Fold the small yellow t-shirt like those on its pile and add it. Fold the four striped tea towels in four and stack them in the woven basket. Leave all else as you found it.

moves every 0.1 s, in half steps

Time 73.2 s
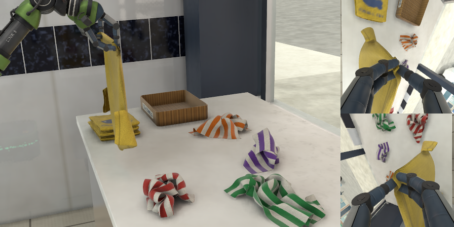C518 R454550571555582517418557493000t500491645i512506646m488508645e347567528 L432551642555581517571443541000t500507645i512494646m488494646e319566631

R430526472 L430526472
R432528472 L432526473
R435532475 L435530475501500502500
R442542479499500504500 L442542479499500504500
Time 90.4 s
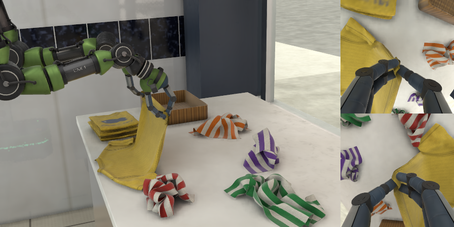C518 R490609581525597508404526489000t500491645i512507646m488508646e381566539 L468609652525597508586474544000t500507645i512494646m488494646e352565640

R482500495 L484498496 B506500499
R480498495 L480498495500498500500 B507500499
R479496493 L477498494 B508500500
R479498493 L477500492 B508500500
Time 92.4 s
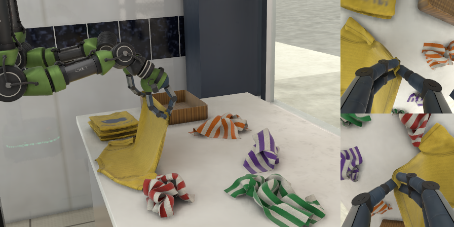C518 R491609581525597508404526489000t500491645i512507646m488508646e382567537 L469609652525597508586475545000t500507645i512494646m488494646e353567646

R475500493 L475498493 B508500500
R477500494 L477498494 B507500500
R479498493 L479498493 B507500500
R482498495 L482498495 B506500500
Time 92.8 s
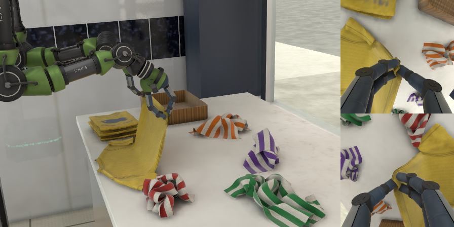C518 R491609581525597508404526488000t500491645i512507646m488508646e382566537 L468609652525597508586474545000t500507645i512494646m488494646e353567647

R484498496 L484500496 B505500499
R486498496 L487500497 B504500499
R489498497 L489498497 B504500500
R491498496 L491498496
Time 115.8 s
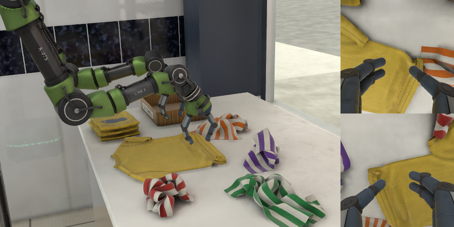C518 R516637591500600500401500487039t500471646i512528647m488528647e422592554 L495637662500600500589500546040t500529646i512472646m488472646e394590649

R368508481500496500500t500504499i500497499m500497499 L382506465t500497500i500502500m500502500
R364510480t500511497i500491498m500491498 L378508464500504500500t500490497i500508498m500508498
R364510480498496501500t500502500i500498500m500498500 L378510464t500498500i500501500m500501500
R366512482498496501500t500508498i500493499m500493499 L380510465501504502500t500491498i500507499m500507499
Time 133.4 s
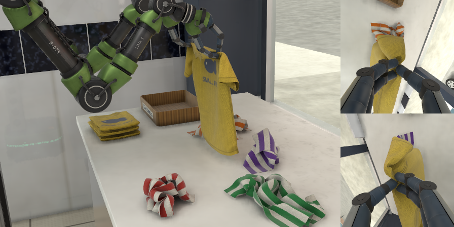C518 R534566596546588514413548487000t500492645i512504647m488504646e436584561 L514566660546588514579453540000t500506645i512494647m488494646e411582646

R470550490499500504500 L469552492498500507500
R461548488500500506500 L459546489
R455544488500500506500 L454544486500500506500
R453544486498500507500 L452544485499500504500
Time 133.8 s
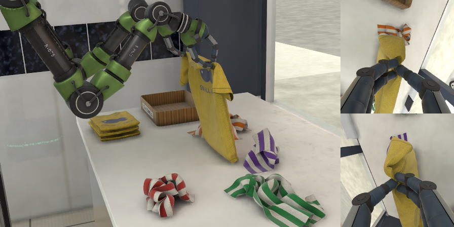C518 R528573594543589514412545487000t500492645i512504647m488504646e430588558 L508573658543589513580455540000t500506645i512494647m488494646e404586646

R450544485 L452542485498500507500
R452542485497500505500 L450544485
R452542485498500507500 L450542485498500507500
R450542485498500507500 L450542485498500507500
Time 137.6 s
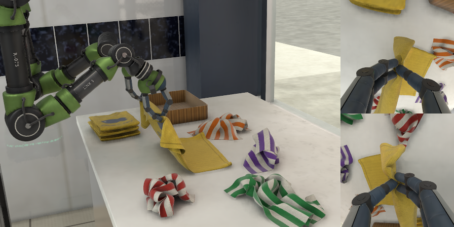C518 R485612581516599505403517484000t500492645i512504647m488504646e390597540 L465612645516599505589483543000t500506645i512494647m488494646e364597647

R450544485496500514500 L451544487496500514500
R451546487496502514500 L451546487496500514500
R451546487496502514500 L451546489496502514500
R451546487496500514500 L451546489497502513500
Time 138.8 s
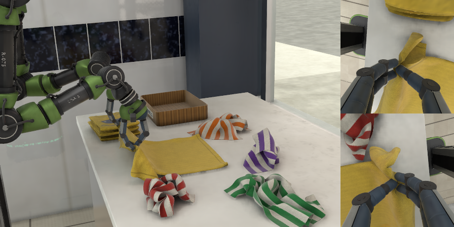C518 R463634575491600497402490484000t500492645i512504647m488504646e377595533 L443634639491600497590510542000t500506645i512494647m488494646e350596649

R451544487493500527500 L451544487493500525500
R451546487491500527500 L451544487491500527500
R451546487491500527500 L451544487491500527500
R453542488493500525500 L453542488493500525500
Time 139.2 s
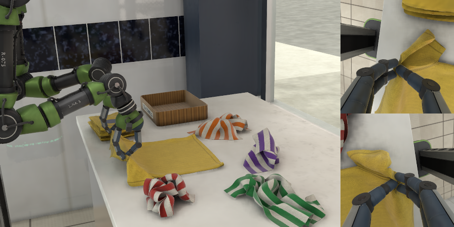C518 R455641573477597493404476485000t500492645i512504647m488504646e376595532 L435641637477597493588524542000t500506645i512494647m488494646e349596649

R466530491495500518500 L464530491495500518500
L478518496
R491506496
hold
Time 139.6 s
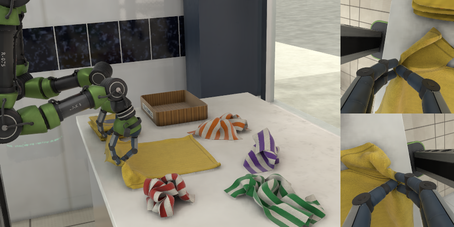C518 R451644572471595491406470485000t500492645i512504647m488504646e376595532 L431644636471595491586530541000t500506645i512494647m488494646e348596649

hold
hold
R491504498499500502500 L491504496499500502500
R484510496499500504500 L486508494497500505500
R479516493497500505500 L481514493
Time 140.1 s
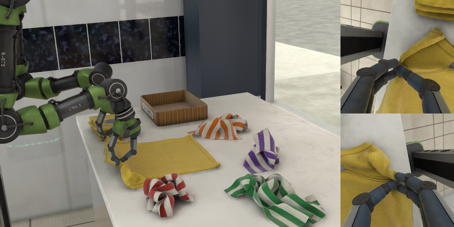C518 R450645571469595491406468486000t500492645i512504647m488504646e376595532 L430645636469595490585532541000t500506645i512494647m488494646e348596649

R481520493497500505500 L481516493497500505500
R488522495 L486522496
R496526499 L494524500
R500528500 L500528500
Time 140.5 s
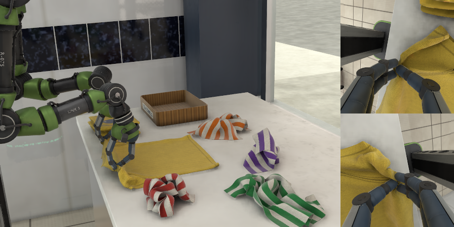C518 R449649571467594489407466486000t500492645i512504647m488504646e375595532 L429649635467594490585534541000t500506645i512494647m488494646e347596650

R502530501 L502530501
R504528501503500495500 L504530501503500495500
R502528501504500491500 L502528501504500491500
R502528501504500486500 L502528501504500486500
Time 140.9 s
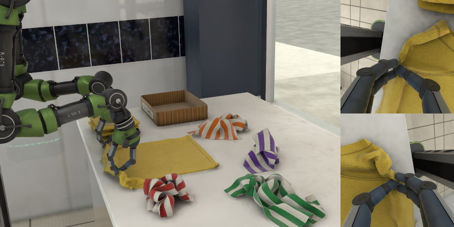C518 R449653571470595490406469486000t500492645i512504647m488504646e375595531 L430653635470595491586531541000t500506645i512494647m488494646e347596650

R502526501504500486500 L501526502504500486500
R502520499503500489500 L501520502503500489500
hold
hold
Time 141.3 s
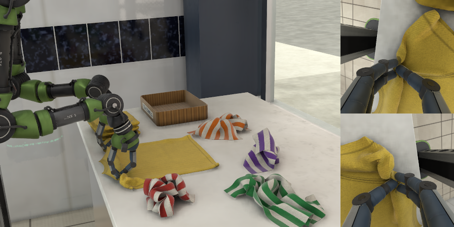C518 R450656571475596492405474485000t500492645i512504647m488504646e373594530 L430656636475596492587526541000t500506645i512494647m488494646e344595651

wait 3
R498498501
Rt500523487 Lt500476486i500521489m500517491
R498498501501500498500t500515492i500489494m500491495 L498500499501500498500t500486491i500512493m500510494
R498500499503500495500t500498498i500506498m500507499 L498500499503500495500t500504498i500496498m500495499
R496500499504500493500t500485501i500518500m500517501 L496500499502498493500t500517500i500485499m500485500
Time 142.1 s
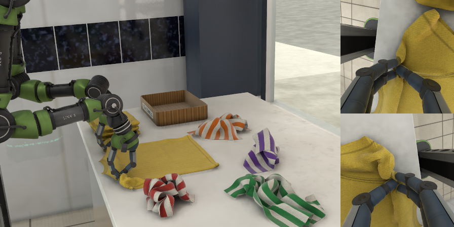C518 R450656571476597492404475485000t500492644i512505646m488506646e372594529 L430657636476597493588525541000t500506644i512493647m488493646e344595651

R496498499504500491500t500483501i500519500m500519501 L496498499502498491500t500519501i500483500m500483501
R496498499504500491500t500484502i500517501m500515501 L494498500502500491500t500516502i500485501m500485501
R496498499504500491500t500493500i500507500m500507500 L496498499504500491500t500507500i500493500m500493500
R496498499504500491500t500499500m500501500 L496500499504500491500t500501500i500498500m500498500
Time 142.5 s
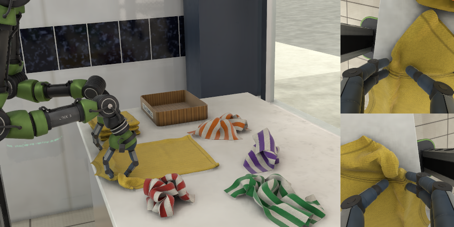C518 R450656571481598494403480485032t500475646i512524647m488524646e369593528 L430656636481598494588520542031t500525645i512477647m488477646e341595652

R496498499504500491500i500499500 L496500499504500491500
R493498498502500491500 L495500497504500491500
R496498499502500491500 L496498499t500496499i500503499m500503499
R496498499 L496498499503500495500t500495499i500504499m500504499
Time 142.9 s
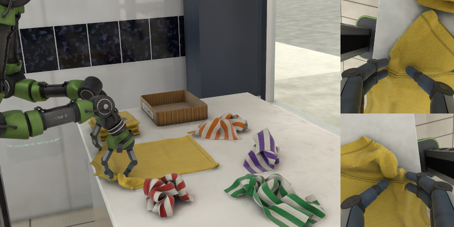C518 R449656571485599496402485484030t500476645i512523647m488523647e367592526 L429656635485599496589515543029t500523645i512477646m488477646e339594653

Lt500501500i500500501m500500501
Li500498501m500499501
L500500500499500498500i500498501
hold
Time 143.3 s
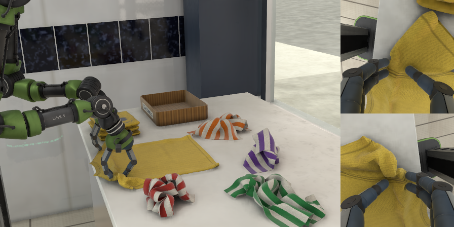C518 R449656571487599496402486484030t500476645i512523647m488523647e366591525 L429656635486599496589514543029t500524645i512477647m488478647e338594654

hold
hold
R498474499504500491500 L498472499502500493500
R499448498504500484500 L498446501504500486500
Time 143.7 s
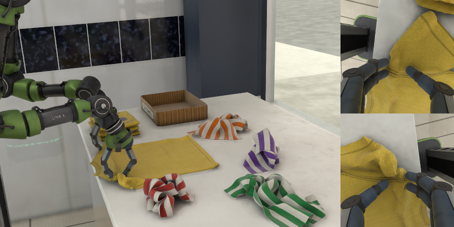C518 R449655571489599497402488484030t500476645i512523647m488523647e366591525 L429655635488599496590512543030t500524645i512477647m488478647e337594654

R511430495505500482500 L504428507506500484500
R524424491504500486500 L514424519504500486500
R538428489504500491500 L523426529503500489500
R548430486502500493500 L533430536
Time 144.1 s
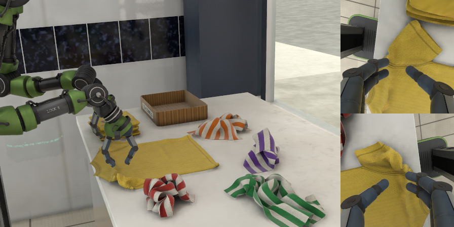C518 R453643570496600499401496484030t500476645i512523647m488523647e363590524 L431643638496600499590504543030t500524645i512477647m488478647e335593654

R554432487502500493500 L538432539502500493500
R554432485 L539432541
R556430484501500496500 L537432542503500495500
R552434485501500496500 L534434540
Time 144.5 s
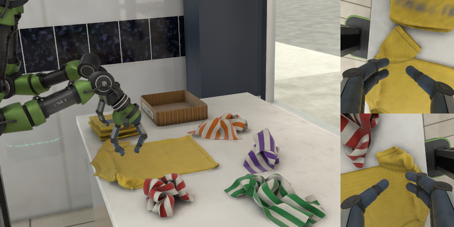C518 R462633567499600500401499484030t500476645i512523647m488523646e366592529 L438633645499600499590502543030t500524645i512477647m488478647e338594651

R538450489 L523452531
L513472517501500498500
L504488507
hold
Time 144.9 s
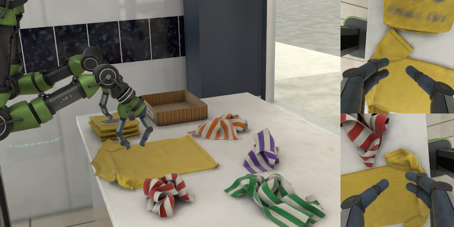C518 R466628567500600500401500484030t500476645i512523647m488523647e370594533 L440628648500600500590500543030t500524645i512477647m488478647e342595649

hold
hold
R491502526500502500500 L502492535500494500500
R482506553500506500500 L505486569500488500500
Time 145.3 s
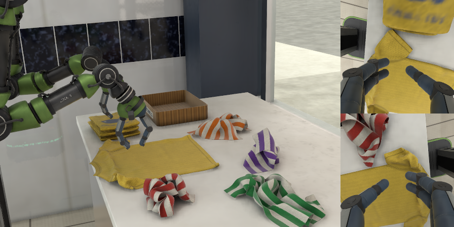C518 R465628568500600500401500485030t500476645i512523647m488523646e371594532 L440628650500600500590500544030t500524645i512477647m488478647e342595649

R474508576500510500500 L507478598500482500500
R472508585499512498500 L508476610500480500500
R471508587500512500500 L509474614500478500500
R471508589500512500500 L508476616502478499500
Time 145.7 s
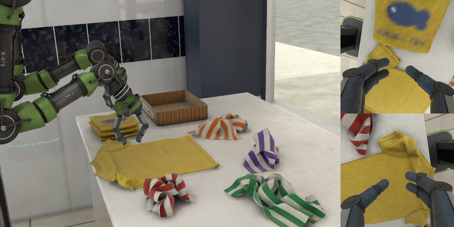C518 R461630581500600500400500490030t500476645i512523647m488523647e375594529 L442624666500600499585501553030t500524645i512477647m488478647e345596645

R471508589500512500500 L509474614502478499500
R471510589502512499500 L507476614502478499500
R471508587502512499500 L507474614502480499500
R469508588502512499500 L507474614502480499500
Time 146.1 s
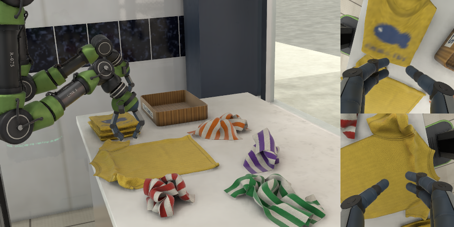C518 R457631595501600500400501497030t500476645i512523647m488523646e383596530 L444620684500600499578500563030t500524645i512477647m488478647e354597645

R469508588500510500500 L507474614500480500500
R469510588500510500500 L507474614500478500500
R469512590501512502500 L506476610502478499500
R467516590501512502500 L505478605502478499500
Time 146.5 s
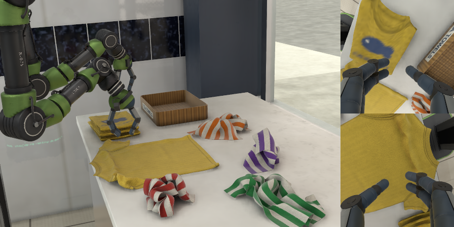C518 R452633609501600500400501503030t500476645i512523647m488523646e390597536 L445617702500600499570500571030t500524645i512477647m488478647e364597649

R467524595501512502500 L504480595502480499500
R463532598500512500500 L501482585502482499500
R462536600502512499500 L501484579502482499500
R460538601502512499500 L500486575502482499500
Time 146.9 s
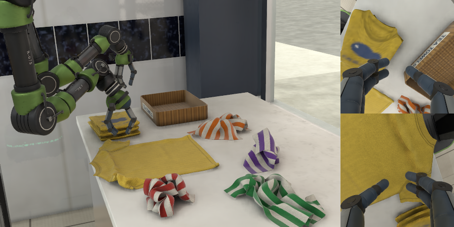C518 R447638624500600500400501510030t500476645i512523647m488523647e395597546 L446614716500600499563500578030t500524645i512477647m488478647e371596655

R460540601502512499500 L500486575501482502500
R462540602500512500500 L498486575501482502500
R462540602500512500500 L500486573500482500500
R462540602501512502500 L500486573502482499500
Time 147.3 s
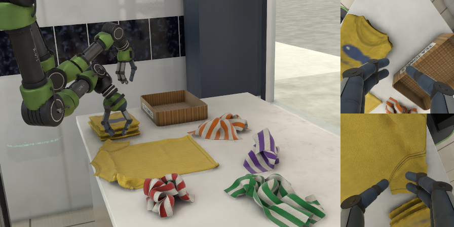C518 R442645640501600499401501516030t500476645i512523647m488523647e398595559 L446613728500600499555501584030t500524645i512477647m488478647e377594661

R460540601502512501500 L500486573502482499500
R463536596502510499500 L499484569502482499500
R472526568502508499500 L498488551
R484514540
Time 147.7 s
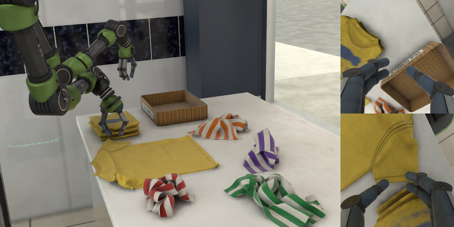C518 R436650654501600499402501521030t500476645i512523647m488523646e400591573 L446611738500600499547500588030t500524645i512477647m488478647e381592667

hold
hold
hold
hold
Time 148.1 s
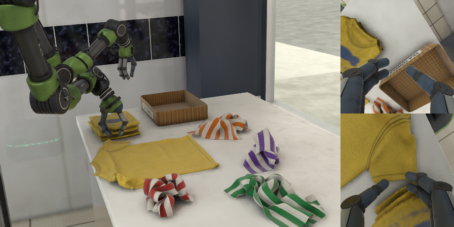C518 R436651655500600500402500522030t500476645i512523647m488523646e400591575 L446611739500600500547500588030t500524645i512477647m488478647e382592668

R498498499
hold
R499510498 L499498498
R503530497
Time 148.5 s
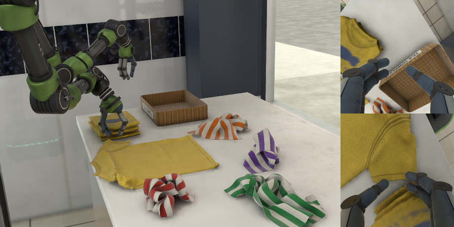C518 R436651656500600500402500522030t500476645i512523647m488523647e400591575 L446611739500600500547500588030t500524645i512477647m488478647e382592668

R503538495
R503530497
hold
hold
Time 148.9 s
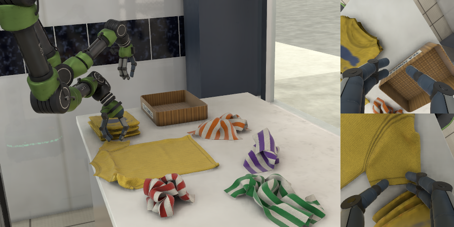C518 R437656655500600500402500522030t500476645i512523647m488523646e400590575 L446611739500600500547500588030t500524645i512477647m488478647e382592668

hold
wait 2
R499504496
R499508496
R499512496
